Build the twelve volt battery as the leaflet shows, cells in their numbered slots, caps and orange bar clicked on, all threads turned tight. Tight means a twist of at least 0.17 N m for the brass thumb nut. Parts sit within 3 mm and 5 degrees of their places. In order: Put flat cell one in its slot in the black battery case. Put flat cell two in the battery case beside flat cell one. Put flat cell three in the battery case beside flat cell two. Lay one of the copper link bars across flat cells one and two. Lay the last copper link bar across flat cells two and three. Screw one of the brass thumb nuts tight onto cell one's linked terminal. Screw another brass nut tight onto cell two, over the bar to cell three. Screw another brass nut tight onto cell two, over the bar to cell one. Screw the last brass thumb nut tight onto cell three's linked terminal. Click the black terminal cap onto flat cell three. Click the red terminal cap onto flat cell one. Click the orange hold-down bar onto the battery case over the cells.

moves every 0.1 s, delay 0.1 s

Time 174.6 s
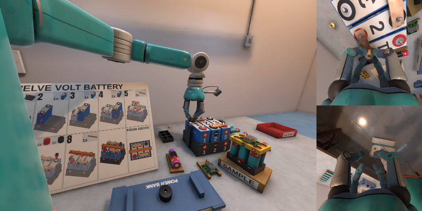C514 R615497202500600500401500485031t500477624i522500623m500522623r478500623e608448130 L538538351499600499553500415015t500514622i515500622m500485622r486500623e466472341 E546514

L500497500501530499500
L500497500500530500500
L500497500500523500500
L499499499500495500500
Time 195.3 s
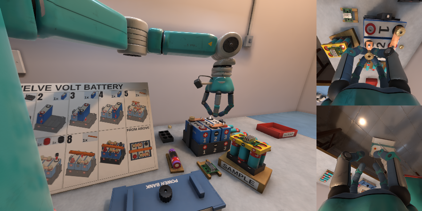C514 R615497202500600500401500485031t500477624i522500623m500522623r478500623e608448130 L553528336500600500412500547017t500515622i515500622m500485622r485500622e481469336 E546514

hold
hold
L499497499
hold
L499498500
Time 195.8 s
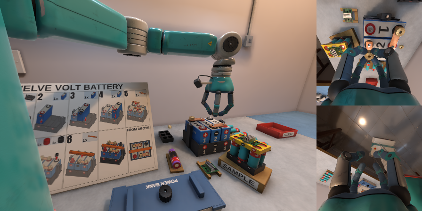C514 R615497202500600500401500485031t500477624i522500623m500522623r478500623e608448130 L553528336500600500412500547017t500515622i515500622m500485622r485500622e480468336 E546514

hold
Li482501490r519501489
L499502499
L499507499
L499513498
L499517499
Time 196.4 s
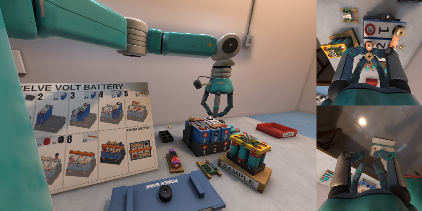C514 R615497202500600500401500485031t500477624i522500623m500522623r478500623e608448130 L553529336500600500412500547017t500515622i515500622m500485622r485500622e480469336 E546514

L499516499
L499512499
L499507499
hold
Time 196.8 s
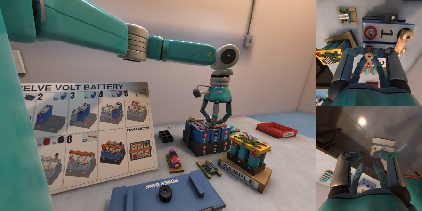C514 R615497202500600500401500485031t500477624i522500623m500522623r478500623e608448130 L553537335500600500412500547017t500515622i515500622m500485622r485500622e481473336 E546514

L499500500
hold
hold
L499500500500514500500
L500500500500529500500
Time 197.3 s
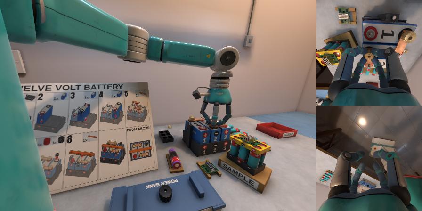C514 R615497202500600500401500485031t500477624i522500623m500522623r478500623e608448130 L553537336500600500413500549016t500515622i515500622m500485622r485500622e481473336 E546514

L500500499500543500500
L500500499500552500500
L500500499500556500500
L500500499500557500500i482501490r519501490
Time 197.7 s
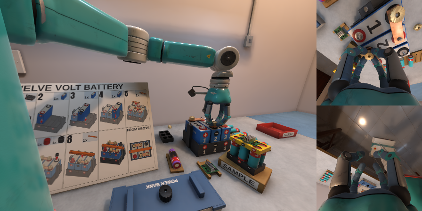C514 R615497202500600500401500485031t500477624i522500623m500522623r478500623e608448130 L553537335500600500461500592016t500515622i515500622m500485622r485500622e481474336 E546514

L500500499500557500500i482501490r519501490
L500500499500558500500i482501490r519501489
L499500498500558500500
L499500498500558500500i482501490r519501489
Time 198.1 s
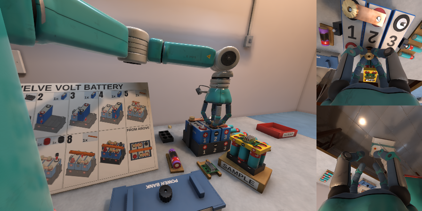C514 R615497202500600500401500485031t500477624i522500623m500522623r478500623e608448130 L553537335500600500542500591016t500515622i515500622m500485622r485500622e481475336 E546514

L499500498500557500500i482501490r519501489
L499500498500557500500t500487493i482501490r519501489
L499500498500557500500i482501490r519501489
L499500498500558500500i482501490r519501489
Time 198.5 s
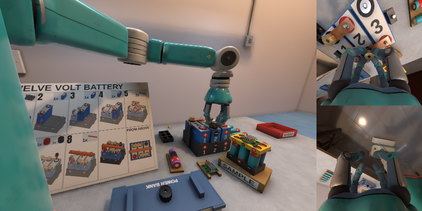C514 R615497202500600500401500485031t500477624i522500623m500522623r478500623e608448130 L553537335500600500595500530016t500515622i515500622m500485622r485500622e481475336 E546514

L499500498500558500500i482501490r519501489
L498500499500558500500i482501490r519501489
L498500499500558500500i482501490r519501489
L498500499500558500500i482501490r519501489
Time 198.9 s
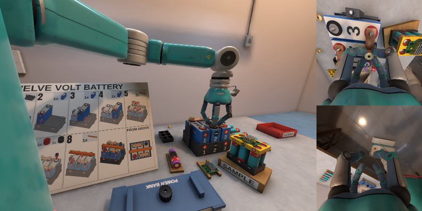C514 R615497202500600500401500485031t500477624i522500623m500522623r478500623e608448130 L553537335500600500586500449016t500515622i515500622m500485622r485500622e480476337 E546514

L498500499500557501500i482501490r519501489
L498500499500557501500i482501490r519501489
L498500499500557500500i482501490r518501489
L498500499500557500500i482501490r519501489
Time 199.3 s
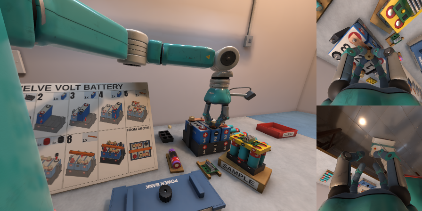C514 R615497202500600500401500485031t500477624i522500623m500522623r478500623e608448130 L553537335500600500521500402016t500515622i515500622m500485622r485500622e480476337 E546514

L499500500500557500500i482501490r518501490
L499500500500557501500i482501490r518501490
L499500500500551500500i482501490r518501490
L499500500500544500500i482501490r518501490
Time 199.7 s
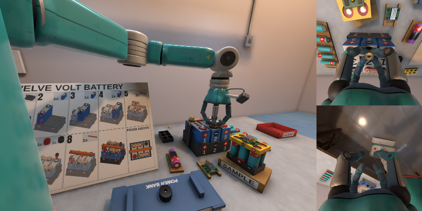C514 R615497202500600500401500485031t500477624i522500623m500522623r478500623e608448130 L553537335500600500442500418016t500515622i515500622m500485622r485500622e480477337 E546514

L499500500500538500500i482501490r519501489
L499500500501534500500i482501490r519501489
L499500500501530500500i482501490r519501490
L499501500500526500500i482501490r519501490
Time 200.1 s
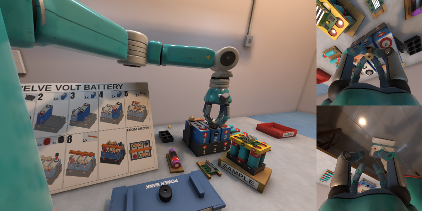C514 R615497202500600500401500485031t500477624i522500623m500522623r478500623e608448130 L553537335500600500408500460016t500515622i515500622m500485622r485500622e480477337 E546514

L499501500500522500500i482501490r519501489
L499500500500517500500i482501490r519501489
L499500500500510500500i482501490r519501489
Li482501490r519501489
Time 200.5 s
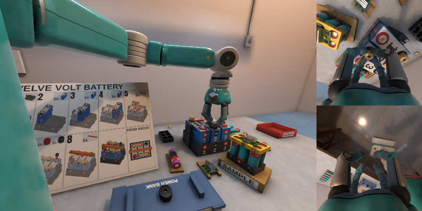C514 R615497202500600500401500485031t500477624i522500623m500522623r478500623e608448130 L553537336500600500401500488016t500515622i515500622m500485622r485500622e480477337 E546514

Li482501490r519501489
Li482501490r519501489
Lt500490495i486501493m500513494r515501493
L499500500500497500500t500497498i495500498m500505498r505500498
L499500500500494500500t500501500i501500500m500499500r499500500
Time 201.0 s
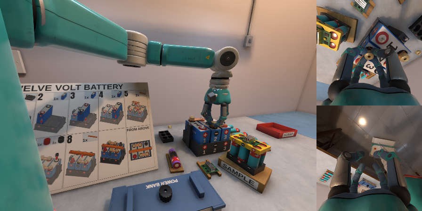C514 R615497202500600500401500485031t500477624i522500623m500522623r478500623e608448130 L553537336500600500401500489017t500515622i515500622m500485622r485500622e480477337 E546514

L499499500500489500500t500502500i502500500m500498500r498500500
L499499500500483500500t500503500i503500500m500497500r497500500
L499499500500473500500t500503500i503500500m500497500r497500500e500497500
L500498500500463500500
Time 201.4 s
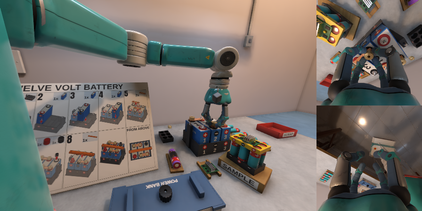C514 R615497202500600500401500485031t500477624i522500623m500522623r478500623e608448130 L553538336500600500405500469023t500518622i518500623m500482623r482500623e480477337 E546514

L500498499500452500500t500502500i502500500m500498500r497500500
L499499499500444500500t500502500i502500500m500498500
L499499499500440500500i502500500r498500500
L499498500500440500500t500502501
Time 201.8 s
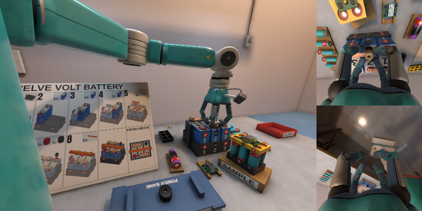C514 R615497202500600500401500485031t500477624i522500623m500522623r478500623e608448130 L553537335500600500450500413028t500520622i520500623m500479623r479500623e480476337 E546514

L500498500500440499500m500499501
L500498499500440499500
L499499499500440500500r499500500
L499499499500440500500
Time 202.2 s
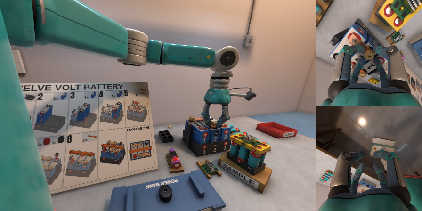C514 R615497202500600500401500485031t500477624i522500623m500522623r478500623e608448130 L553537335500600500536500407031t500522623i522500623m500478623r479500623e480476337 E546514

L500498500500440499500
L500498500500440499500e500496500
L499498500500439500500
L499498499500440500500
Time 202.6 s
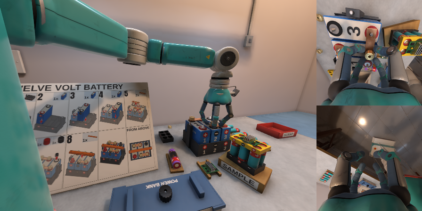C514 R615497202500600500401500485031t500477624i522500623m500522623r478500623e608448130 L553537336500600500595500469031t500522623i522500623m500478624r478500623e480475337 E546514

L499499499500440500500
L499499500500440500500
L500499500500439500500
L500498499500440499500
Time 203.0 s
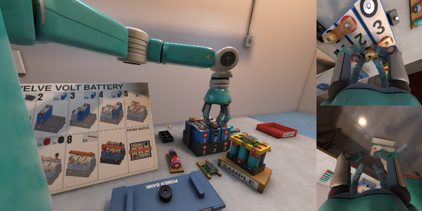C514 R615497202500600500401500485031t500477624i522500623m500522623r478500623e608448130 L553538336500600500590500544031t500522623i522500623m500478624r478500623e480475336 E546514

L500498499500440499500
L499499500500440500500
L499499499500440500500
L499498499500440500500
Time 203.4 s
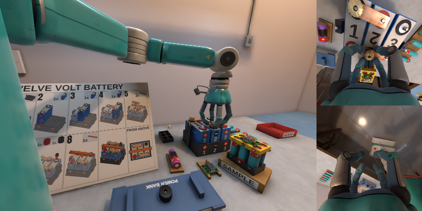C514 R615497202500600500401500485031t500477624i522500623m500522623r478500623e608448130 L553538336500600500512500599031t500522623i522500623m500478624r478500623e480475337 E546514

L499498500500440500500e500497500
L499499500499440500500
L500499499499447500500
L500497499500456500500
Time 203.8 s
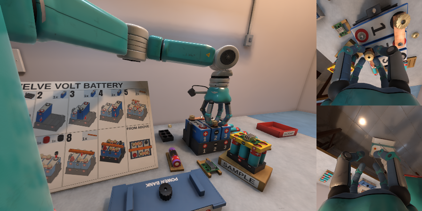C514 R615496202500600500401500485031t500477624i522500623m500522623r478500623e608448130 L553536336500600500432500573031t500522623i522500623m500478624r478500623e480472337 E546514

L499499499500465500500
L499499499500474500500
L499499500500486500500
L500499499500495500500
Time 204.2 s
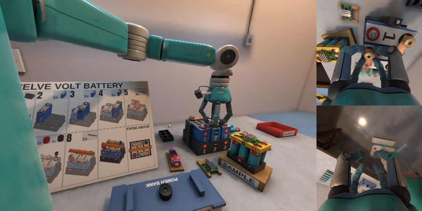C514 R615496202500600500401500485031t500477624i522500623m500522623r478500623e608448130 L553536336500600500406500534031t500522623i522500623m500478624r478500623e481472336 E546514

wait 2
L499498500
hold
L499498500500502500500t500495500i496500501m500506500r504500501
L499499499500504500500
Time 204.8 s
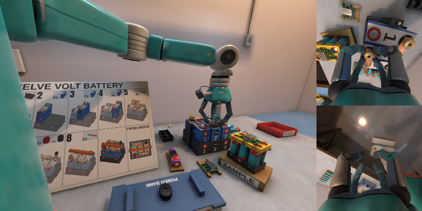C514 R615496202500600500401500485031t500477624i522500623m500522623r478500623e608448130 L553536336500600500405500532031t500522623i522500623m500478624r478500623e481472336 E546514

L499499499500508500500t500495500i496500500m500506499r505500500
L500499500500513500500t500495500i494500500m500505500r506500500
L500499500500522500500t500498499i496500498m500505498r505500498
L499499499500532500500t500494496i490500495m500511494r510500495
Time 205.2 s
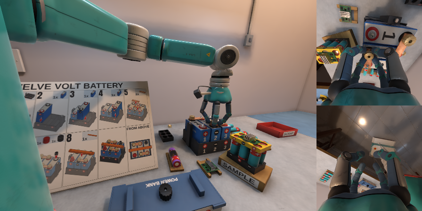C514 R615496202500600500401500485031t500477624i522500623m500522623r478500623e608448130 L553536336500600500410500543020t500516623i517500623m500483624r483500623e481472336 E546514

L499499499501541500500t500489494i484500491m500518490r515500491
L499498500501549500500t500492496i488500494m500514493r511500494
L499497500500554500500
L499497500500556500500
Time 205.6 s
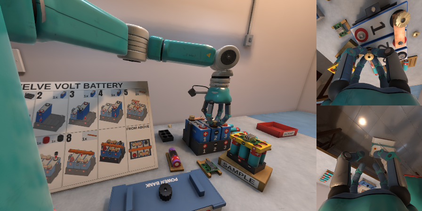C514 R615496202500600500401500485031t500477624i522500623m500522623r478500623e607448130 L553537335500600500449500586017t500515622i515500622m500485623r485500622e481473336 E546514

L499498500500556500500t500492496i487500493m500515492r513500493
L499497500500556500500t500490495i485500492m500517491r515500492
L499497500500556500500t500489494i483500491m500519489r516500491
L499497500500556499500i484500491
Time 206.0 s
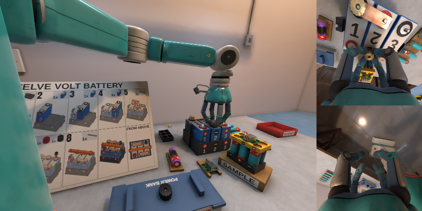C514 R615496202500600500401500485031t500477624i522500623m500522623r478500623e608448130 L553537335499600500528500596017t500515622i515500622m500485623r485500622e481474336 E546514

L499497499500556499500
L499497500501556500500t500491496i487500493m500516492r514500493
L499497500501556500500t500493496i489500494m500514493r512500494
L499497500500556500500t500491495i487500493m500516492r514500493
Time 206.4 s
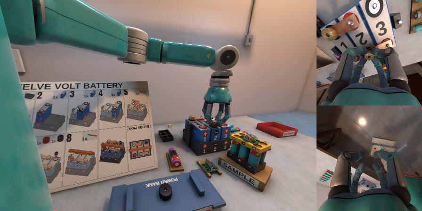C514 R615496202500600500401500485031t500477624i522500623m500522623r478500623e607448130 L553537335500600500589500545017t500515622i515500622m500485623r485500622e480475336 E546514

L499497500500556500500t500492496i489500494m500514493r512500494
L499497500500556500500t500491495i487500493m500515492r514500493
L499497500500556500500t500489494i485500491m500517490r515500491
L499497500500556500500i484500491m500518490r516500491
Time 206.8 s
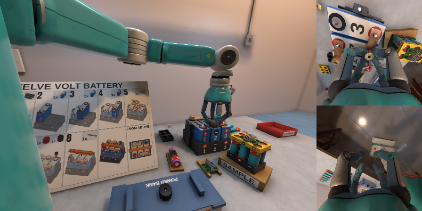C514 R615496202500600500401500485031t500477624i522500623m500522623r478500623e607448130 L553537335500600500594500465017t500515622i515500622m500485623r485500622e480475337 E546514

L499497500500556499500
L499497500500556499500
L499497500501555500500
L499497500501555500500
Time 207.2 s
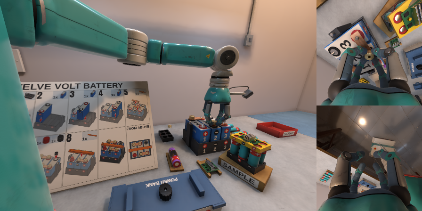C514 R615496202500600500401500485031t500477624i522500623m500522623r478500623e608448130 L553537335500600499538499407017t500515622i515500622m500485622r485500622e480476337 E546514

L499497500500556500500
L499497500500556500500
L499497500500552500500
L499497500500547500500
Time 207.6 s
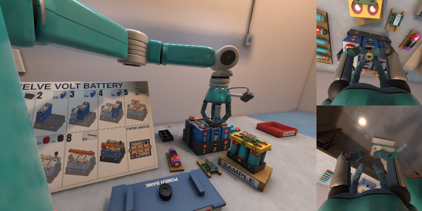C514 R615496202500600500401500485031t500477624i522500623m500522623r478500623e608448130 L553537335500600500458500409017t500515622i515500622m500485622r485500622e480476337 E546514

L499497500500541500500
L499497500501536500500
L499497500501531500500
L499497500500527500500
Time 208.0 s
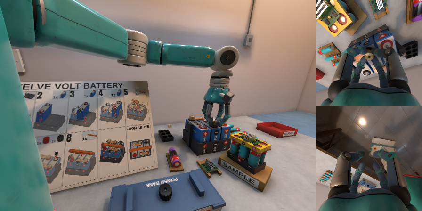C514 R615496202500600500401500485031t500477624i522500623m500522623r478500623e608448130 L553537335500600500413500451017t500515622i515500622m500485622r485500622e480476337 E546514

L499497500500523500500
L499497500500519500500
L499497500500514500500i484501491r515501492
Li484501491r515501492
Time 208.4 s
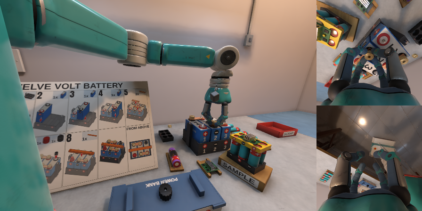C514 R615496202500600500401500485031t500477624i522500623m500522623r478500623e608448130 L553537335500600500401500484017t500515622i515500622m500485623r485500622e480477337 E546514

Li484501491r515501492
Li484501491r515501492
Li484501491r515501492
L499496500500498500500t500494497i492501496m500510495r508501496
L499496500500495500500t500501500i499500500m500501500r501500500
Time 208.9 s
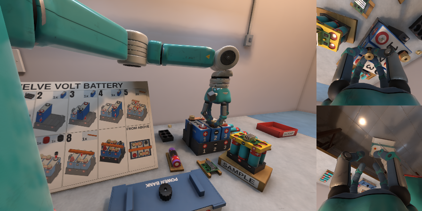C514 R615496202500600500401500485031t500477624i522500623m500522623r478500623e608448130 L553537335500600500401500490017t500515622i515500622m500485623r485500622e480477337 E546514

L499497500501491500500t500502500i501500500m500499500r499500500
L499497500501486500500t500503500i502500500m500498500r497500500
L499498499500478500500t500503499i503500499m500497499r496500499
L499498499499469500500t500502500
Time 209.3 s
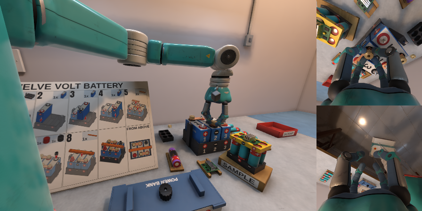C514 R615496202500600500401500485031t500477624i522500623m500522623r478500623e608448130 L553536336500600500404500474022t500518622i518500623m500483623r483500622e480476337 E546514

L499499499500458500500m500498500r498500500
L500499499500448500500t500502501i502500501m500497501r498500501e499498500
L500499499500442499500i502500501r498500501
L499498500500440500500t500502501m500498500r498500501
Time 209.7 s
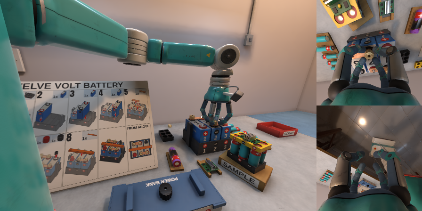C514 R615495202500600500401500485031t500477624i522500623m500522623r478500623e608448130 L553536336500600500440500420027t500520623i520500622m500480623r480500622e480475337 E546514

L499498499500440500500m500498500
L500499499500440500500t500501500i501500500
L500499499500440499500r499500500
L500499499500440499500
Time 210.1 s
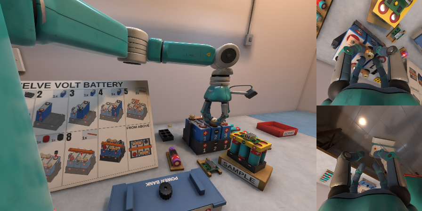C514 R615495202500600500401500485031t500477624i522500623m500522623r478500623e608448130 L553535336500600500524500403031t500522623i522500623m500478623r479500623e480475337 E546514

L499499500500439500500
L499498499500439500500
L500498499500440500500e501496499
L499498500500440500500
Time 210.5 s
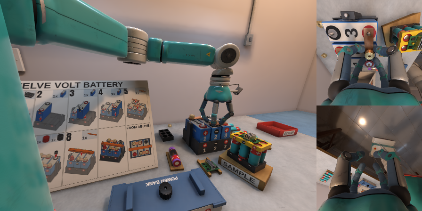C514 R615495202500600500401500485031t500477624i522500623m500522623r478500623e608448130 L553536335500600500591500458031t500522623i522500623m500478623r478500623e480475337 E546514

L499499500500439499500
L499500499500440500500
L500498499500440500500
L500498499500440500500
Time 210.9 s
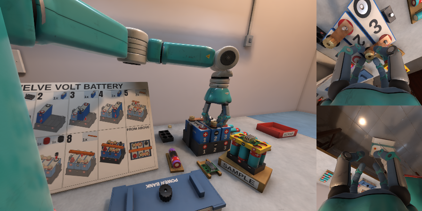C514 R615497202500600500401500485031t500477624i522500623m500522623r478500623e608448130 L553537336500600500594500534031t500522623i522500623m500478623r478500623e480475337 E546514

L499498500500440500500
L499498500500440500500
L499499500500439500500
L499499499500440500500
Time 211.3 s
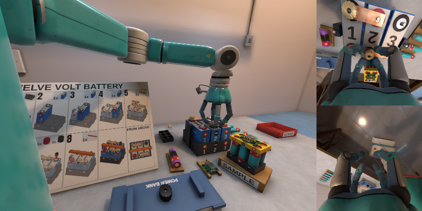C514 R615496202500600500401500485031t500477624i522500623m500522623r478500623e608448130 L553537336500600500523500597031t500522623i522500623m500478623r478500623e481475336 E546514

L499499499500440500500e499496500
L500498500500440500500
L500498500500444500500
L500498499500452500500
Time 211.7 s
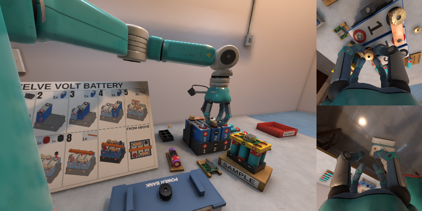C514 R615496202500600500401500485031t500477624i522500623m500522623r478500623e608448130 L553536336500600500448500585031t500522623i522500623m500478623r478500623e481473336 E546514

L499499499500461499500
L499499499500469499500
L499499500500479500500
hold
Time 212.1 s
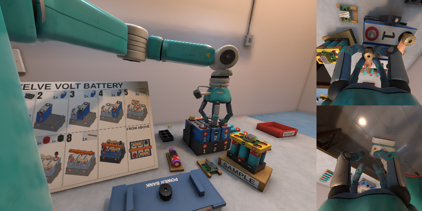C514 R615496202500600500401500485031t500477624i522500623m500522623r478500623e608448130 L553536336500600500409500541031t500522623i522500623m500478623r478500623e480473337 E546514

L500498499500498500500
hold
L500498499500500500500
L499498499500501500500t500496500i496500500m500505500r504500500
L499498500500504500500
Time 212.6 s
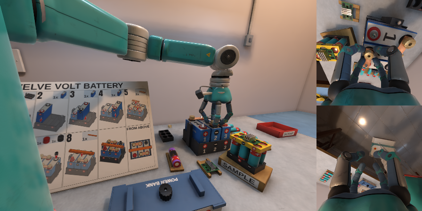C514 R615496202500600500401500485031t500477624i522500623m500522623r478500623e608448130 L553536336500600500406500533031t500522623i522500623m500478623r478500623e481472336 E546514

L499499500500509500500t500496500i496500500m500505500r504500500
L500499499500514500500t500496500i496500500m500505500r505500500
L500499499500521500500t500496500i496500500m500505500
L499499500500531500500t500499499i498500499m500503498r502500499
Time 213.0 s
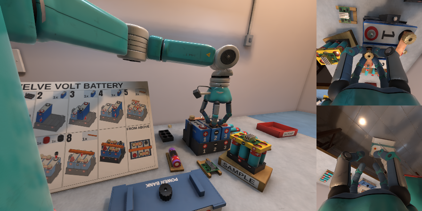C514 R615496202500600500401500485031t500477624i522500623m500522623r478500623e608448130 L553536335500600500412500548020t500517623i517500623m500483624r483500623e481473336 E546514

L499499500500542500500t500495497i491500496m500510495r508500496
L499498500501550500500t500490494i485500491m500517490r515500491
L499498500501554500500t500488494i483500490m500519489r517500490
L499498500500555500500r516500491
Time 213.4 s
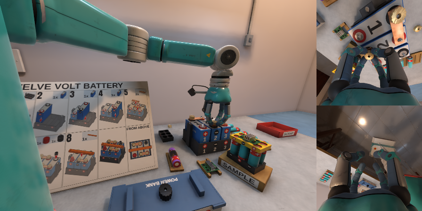C514 R615496202500600500401500485031t500477624i522500623m500522623r478500623e607448130 L553537335500600500458500591017t500515622i515500622m500485623r485500622e480473336 E546514

L499497500500556500500t500490495
L499497500500555500500
L499497500500556500500
L499497500500556500500
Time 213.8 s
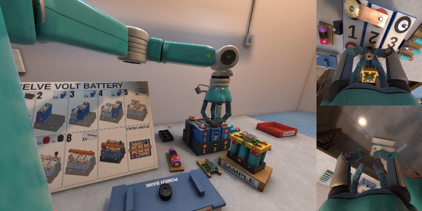C514 R615496202500600500401500485031t500477624i522500623m500522623r478500623e608448130 L553537335500600500538501593017t500515622i515500622m500485622r485500622e480474336 E546514

L499497500501556499500
L499497500501556499500
L499497500500555500500
L499497500500556500500
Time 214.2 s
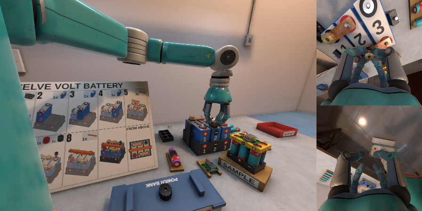C514 R615496202500600500401500485031t500477624i522500623m500522623r478500623e608448130 L553537335500600500589500545017t500515622i515500622m500485622r485500622e480475337 E546514

L499497500500556500500
L499497500501556500500
L499497500501555500500
L499497500500555500500
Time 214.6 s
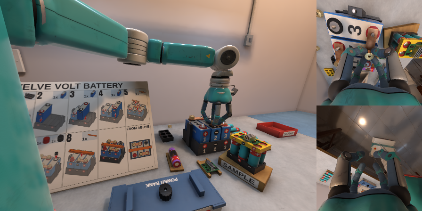C514 R615496202500600500401500485031t500477624i522500623m500522623r478500623e608448130 L553537335500600500589500455017t500515622i515500622m500485622r485500622e480475337 E546514

L499497500500555500500
L499497500500556500500
L499497500500556500500
L499497500500555500500
